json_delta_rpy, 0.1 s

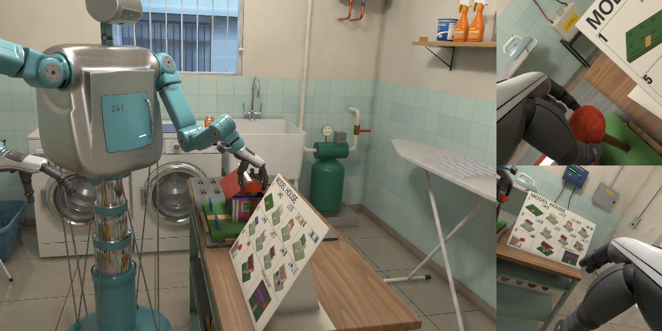R 337 -431 1080, 16 36 -92, 88 38 30, 96, tips 15 -12 123, 21 106 124, 4 106 125. L 536 161 990, 0 0 -100, -81 -59 0, 34, tips 15 -15 124, 16 -83 126, 6 -45 63. Base. Camera 1279 -980 1450, -53 80 -27, 83 56 4

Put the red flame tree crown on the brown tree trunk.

{"left": {"position": {"x": -1.0, "y": 0.3, "z": -2.6}, "grip": 0.19}}
